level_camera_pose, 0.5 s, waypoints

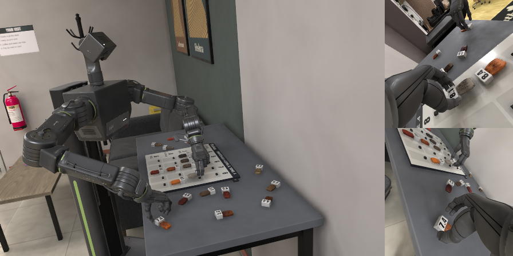R -180 581 877, 0 100 1, 73 0 69, 44, tips 12 11 104, 20 68 106, 5 67 105, -9 34 56, -18 33 50. L -36 571 1144, 0 100 0, -23 0 97, 22, tips 12 -20 104, 20 -54 105, 6 -55 105, -8 -36 47, -18 -35 43. Base. Camera 602, -4 31 95, 99 11 0
R455645469500600501573500569044t500500500i500500500m500500500r500500500l500500500 L491643536500600500477500597022t500500500i500500500m500500500r500500500l500500500 B500500500

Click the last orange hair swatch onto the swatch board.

R455649469500600501573500569027t500507500i500489500m500491500l501500499 L491646536500600500478500598007t504469488i497516494m499514494l501501501
